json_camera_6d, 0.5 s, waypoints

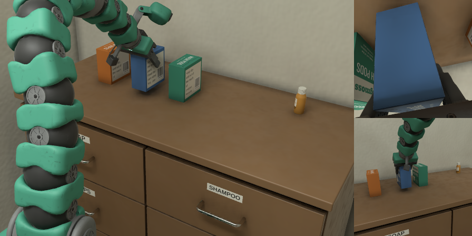R -91 -177 1407, 34 39 86, -85 -27 46, 55. Camera 1776, 1 -87 -49
{"arm": {"position": [-0.091, -0.177, 1.407], "rotation": [-0.411, 0.879, -0.243, -0.848, -0.270, 0.457], "gripper": 0.055}}

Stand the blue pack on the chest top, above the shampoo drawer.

{"arm": {"position": [-0.110, -0.124, 1.310], "rotation": [-0.419, 0.872, -0.252, -0.842, -0.270, 0.466], "gripper": 0.053}}
